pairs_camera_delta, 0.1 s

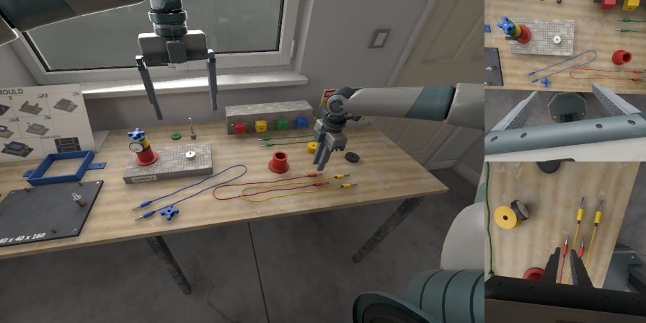R 294 12 763, 0 73 68, 16 67 -72, 24. L -142 -135 510, 0 74 68, 94 -23 25, 128. Base. Camera 592, 0 -73 -68

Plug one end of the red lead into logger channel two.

R: position x=-3 y=+7 z=+5 | L: position x=+0 y=+0 z=+0 rotation rx=+0.1 ry=+0.0 rz=+0.0 | base forward=+0 left=+0 turn_left=+0.0
